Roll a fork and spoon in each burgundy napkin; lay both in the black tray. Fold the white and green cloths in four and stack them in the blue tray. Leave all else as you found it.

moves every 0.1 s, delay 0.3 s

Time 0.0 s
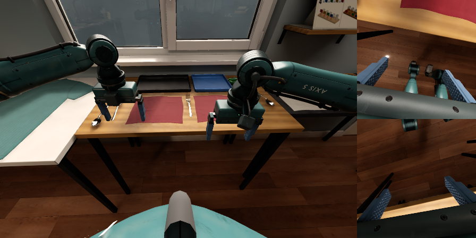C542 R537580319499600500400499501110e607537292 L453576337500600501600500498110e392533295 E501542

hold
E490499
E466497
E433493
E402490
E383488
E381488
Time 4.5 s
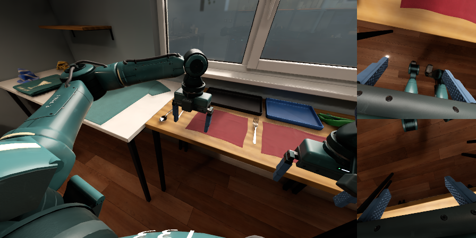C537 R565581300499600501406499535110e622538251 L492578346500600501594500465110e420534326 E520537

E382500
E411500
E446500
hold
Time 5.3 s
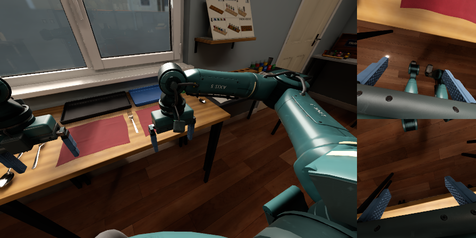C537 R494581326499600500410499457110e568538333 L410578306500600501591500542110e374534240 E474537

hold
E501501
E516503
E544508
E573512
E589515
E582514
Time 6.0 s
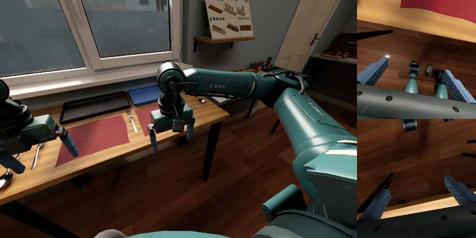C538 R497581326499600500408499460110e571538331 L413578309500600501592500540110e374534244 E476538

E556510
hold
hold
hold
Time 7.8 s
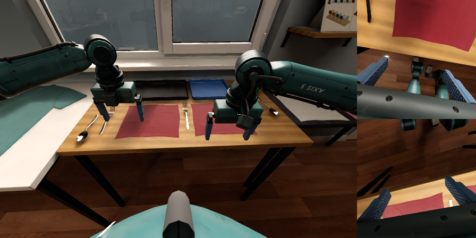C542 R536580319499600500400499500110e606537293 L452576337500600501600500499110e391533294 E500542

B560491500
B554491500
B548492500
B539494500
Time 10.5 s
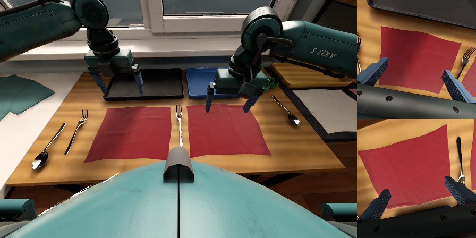C552 R536576322499600500400499500110e606533296 L452573339500600501600500499110e391529296 E500552

R481507503500499500460 L476509492500499500460
R477509505500499500460 L471510490500499500460
R475510505500499500460 L468512489500499500460
R474511505500499500460 L466513488499499500464
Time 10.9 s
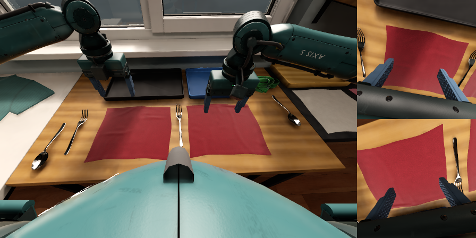C552 R530579323499600500400499499080e601534300 L444576337500600501600500500080e385531290 E500552

R474511506 L466512488499498500500
R474511505 L466512489
R473511505500499500500 L466512489500499500500
R473511505 L466512488500499500500
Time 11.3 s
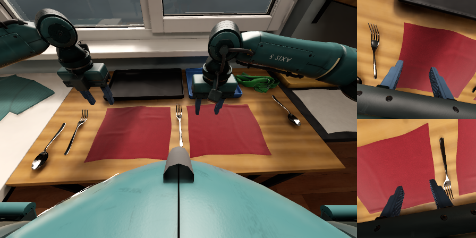C552 R519584325499600500400499498044e591537306 L429581331500600500600500503044e376534279 E500552

R474511505501499500500 L466513488500498500500
R476511505501499500500 L466513489
R478513505500499500500 L467513489500499500500
R485518503 L472517491
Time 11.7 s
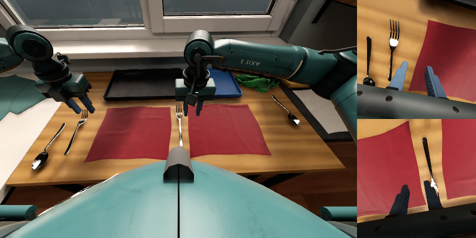C552 R507589327500600500400500497031e580539310 L414587326500600500600500505035e369536266 E500552

R492523501 L480522493500499500500
R496523501 L489525496
R499522501 L496526499
R500517500 L500522500
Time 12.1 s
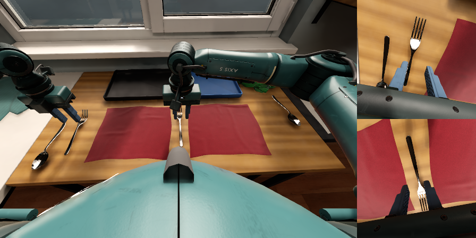C552 R500596329500600500400500496031e573543312 L402594322500600500600500506035e366537256 E500552

R500511499 L501515500
R500505500 L500507500
hold
hold
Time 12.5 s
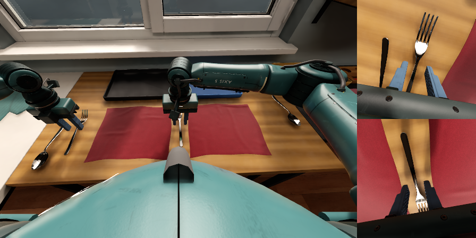C552 R500604329500600500400500496031e573547312 L401604322500600500600500506035e366539256 E500552

hold
R500501500 L500501500
R500503500 L500503500
R500504500 L500503500
L500502500
R500501500 L500502500
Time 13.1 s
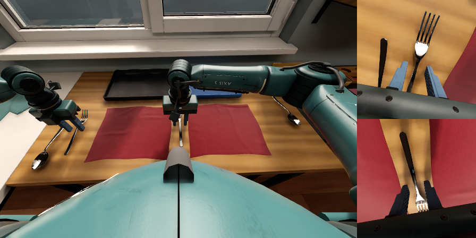C552 R500605329500600500400500496031e573547312 L401605322500600500600500506035e366539256 E500552

R500501500
R500502500 L500501500
L500501500
R500501500 L500502500
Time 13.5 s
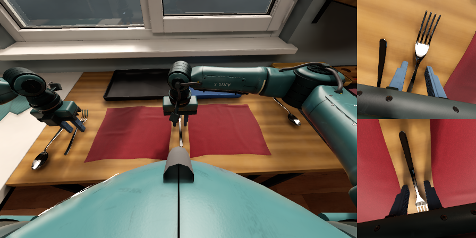C552 R500606329500600500400500496031e573547312 L401606322500600500600500506035e366539256 E500552

R500501500
L501501500
R500501500
hold
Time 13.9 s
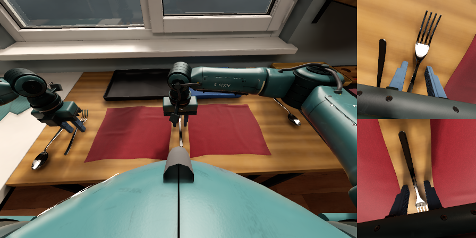C552 R500606329500600500400500496030e573548312 L401606322500600500600500506035e366540256 E500552

hold
R500500500500500500469 L499500500500500500464
hold
L500500500
hold
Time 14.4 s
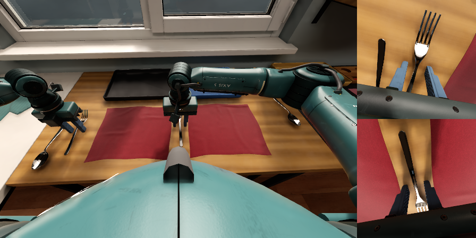C552 R500606329500600500400500496028e573548312 L401606322500600500600500506032e366540256 E500552

hold
hold
hold
hold
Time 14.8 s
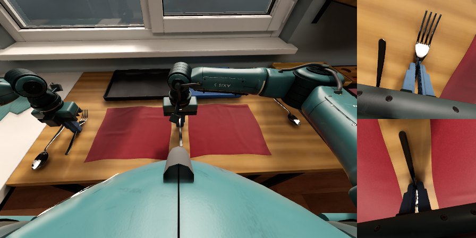C552 R500606329500600500400500496006e573548312 L401606322500600500600500506006e366540256 E500552

hold
R500496500 L500496500
R500491499 L500492500
R501487499 L500487500
R501485500 L500484500
R501483501 L500482501
R502483500 L502482500
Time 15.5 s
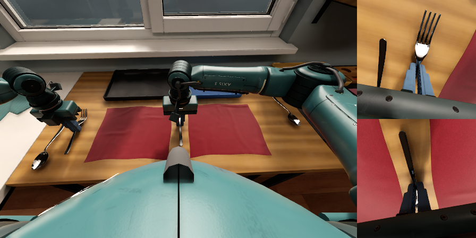C552 R500604329500600500400500496006e573546312 L401604322500600500600500506006e366539255 E500552

R505487500500504500500 L506486500499504500500
R508492501500509500500 L509492502500509500500
R511497501500512500500 L513497502500512500500
R512499501500513500500 L516499502500513500500
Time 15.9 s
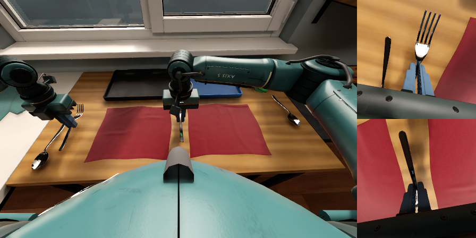C552 R501597329500600500400500497006e574543312 L402596322500600500600500506006e366538256 E500552

R513500501500513500500 L516499502500513500500
R512500501500512500500 L516500502500513500500
R513499501500512500500 L516500502500513500500
R513499501500513500500 L516499502500513500500
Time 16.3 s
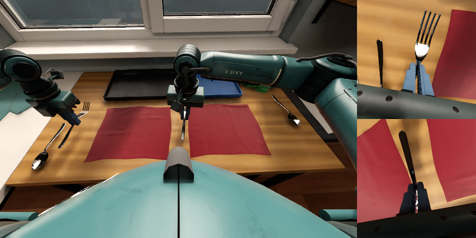C552 R505595329500600500401500515006e579542311 L408595323500600500599500487006e367538260 E500552

R513500502500513500500 L516499502500513500500
R512500501500513499500 L516500503500513500500
R512500501500513499500 L516500503500513500500
R513499502500513500500 L516500502500513500500
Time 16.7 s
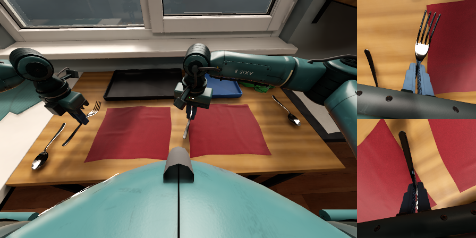C552 R511595330499600500406499534006e584543309 L415595324500600500595500468006e369539265 E500552

R513499502500513500500 L516499502500513500500
R512500501500513500500 L516499502500513500500e504497510
R512500501500512500500 L516500502500513499500
R513500501500512500500 L517500502500513499500
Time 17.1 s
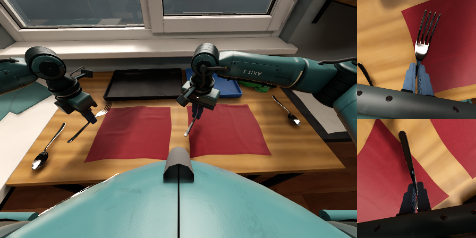C552 R517595331500600500415500552006e589543307 L422595325500600500586500449006e371540270 E500552

R513500501500513500500 L516500502500513500500
R513499501500513500500 L516499503500513500500
R513499501500513500500 L516499503500513500500
R513499501500513500500 L516499502500513500500
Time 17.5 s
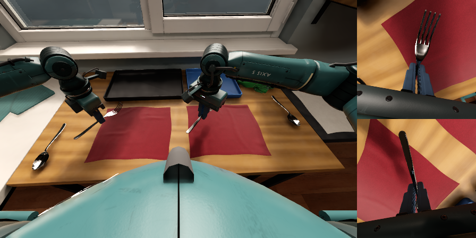C552 R522595331500600500426500568006e593543304 L429595326500600500574500433006e374540276 E500552

R512500501500513500500 L516499502501513500500
R512500501500513500500 L516499502501513500500
R512500502500512500500 L516500502500513500500
R513499502500512500500 L516500502500513500500
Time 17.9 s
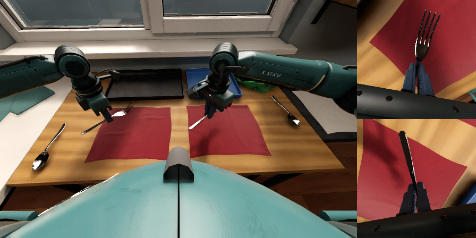C552 R528595331500600500442500581006e598543302 L437595327500600500559500419006e378541281 E500552

R513499501500513500500 L516500502500512499500
R513500501500513499500 L516499503500512499500
R512500501500513499500 L516499503500513500500
R513500501500513500500 L516500502500513500500e511498512
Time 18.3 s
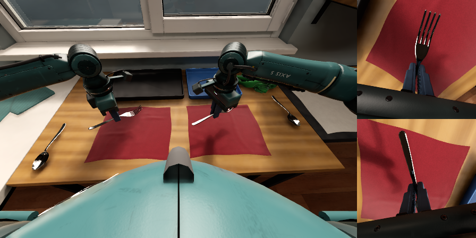C552 R534595332500600500461500592006e602543299 L445595328500600500540500408006e382541286 E500552

R512500501500511500500 L514500502500512500500e509497510
R510500501500510500500 L513501502500511500500
R507503501500510500500 L510504501500510500500
R505508501500508500500 L507508501500508500500
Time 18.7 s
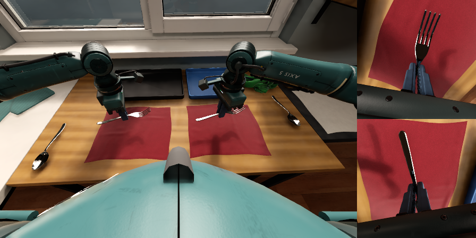C552 R539595333500600500477500597006e605543296 L451594329500600500523500403006e386541291 E500552

R503512500501507500500 L504511500500507500500
R501513500501506500500 L501513500500506500500
R501512500500504500500 L500512500500504499500
R500509500500503500500 L500509500500503499500
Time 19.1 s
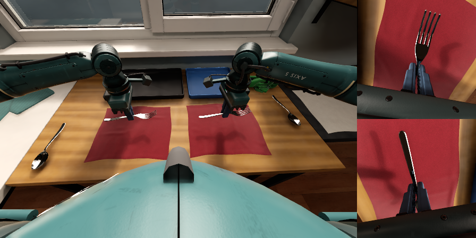C552 R542598333500600500492500600006e607544294 L455597329500600500508500400006e389542294 E500552

R500505500 L500505500
hold
hold
hold
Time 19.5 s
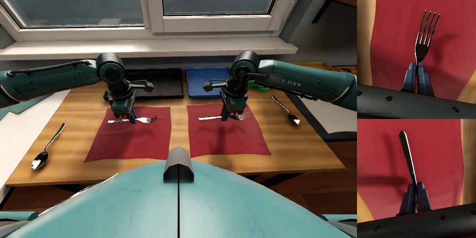C552 R543601333500600500497500600006e607546294 L455601329500600500503500400006e389544293 E500552

R500502500 L500502500
R500505500 L500505500
R500506500 L500506500
R500506500 L500506500
R499506500 L500506500
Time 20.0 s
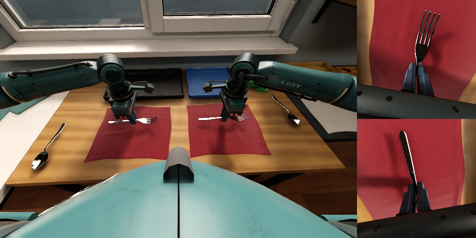C552 R543602333500600500497500600006e607547294 L455602330500600500503500400006e389544293 E500552

R499505500 L500506500
R500503500
L500501500
hold
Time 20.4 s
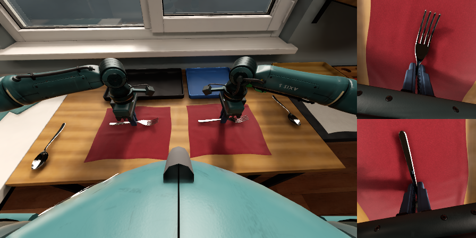C552 R542605333500600500497500600006e607548294 L455605329500600500503500400006e389546293 E500552

hold
R500500500500500500528 L500500500500500500528
hold
hold
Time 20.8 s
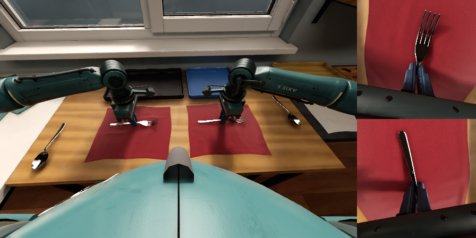C552 R542606333500600500497500600006e607548294 L455606330500600500503500400006e389546293 E500552

hold
hold
hold
hold
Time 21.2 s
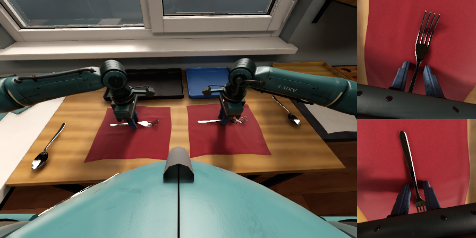C552 R542606333500600500497500600034e607548294 L455606330500600500503500400034e389546293 E500552

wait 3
R500496500 L500496500
R500492500 L500492500
R500488500 L500488500
R500485500 L499486500
R501483500 L499484500
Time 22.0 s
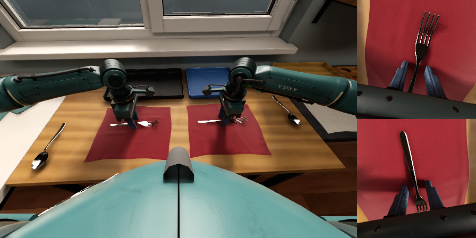C552 R543604333500600500497500600034e607547294 L455604329500600500503500400034e389545293 E500552

R502483500 L498483500
R506486501500497499500 L495485498500497501500
R510490502501493499500e504491497 L492489497500494501500
R514495503501491499500 L488494496500491500500
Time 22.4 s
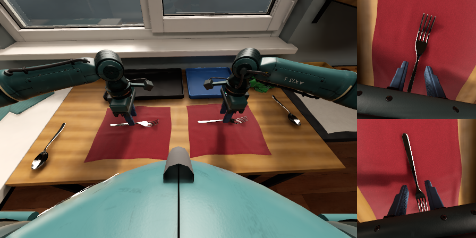C552 R543597333500600500497499600034e607544294 L455597330500600500503500400034e388542293 E500552

R517498504501489498500 L484498495500489500500
R519500505502488498500 L482500494500488500500
R520500505502487498500 L482500494500488500500
R520500504502487498500 L481499494500488500500
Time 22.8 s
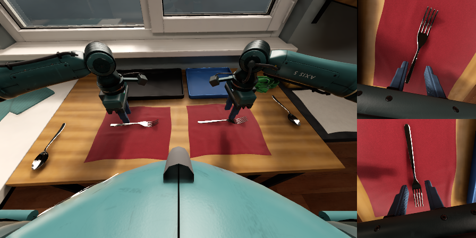C552 R549594334502600502484498599034e610542292 L449594328500600500516500401034e385541290 E500552

R520500504502487498500 L481500494499487500500e488495485
R520500504502487498500 L481500494499487500500
R520500505502488498500 L481500494500488500500
R520500505502488498500 L481500494500488500500
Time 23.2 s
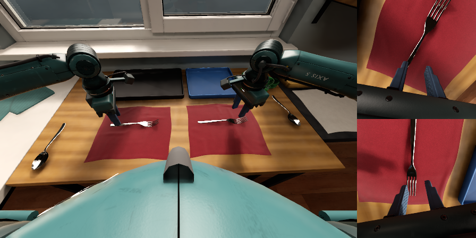C552 R558594336504600506464496593034e615541287 L441594325500600500534500406034e379540283 E500552

R520499504502487498500 L481499494500487500500
R520499504502487498500 L481499494500487500500
R519500505502487499500 L482500494500488501500
R519500505502488499500 L482500494500488501500
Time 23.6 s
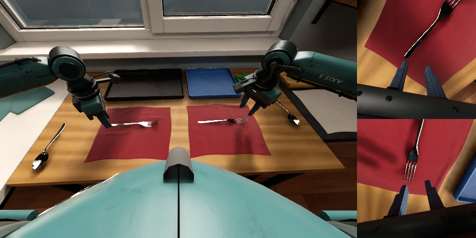C552 R567594338505599510447494584034e619540282 L432594322500600500552500415034e374540275 E500552

R520500504502488498500 L481500494500487500500
R520500504502487498500 L481500493500487500500
R519500505502487498500 L481500494500488500500
R519500505502487498500 L481499495500488500500
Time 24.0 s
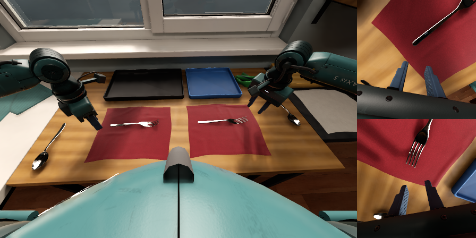C552 R575594340505599514431493572034e622540276 L424594320500600500568500426034e370539267 E500552

R519499504502487498500 L481499494500487500500
R520499504502488498500 L482499494500487500500
R519500505502488498500 L482500494500488500500
R519500505502487498500 L481500494499488500500
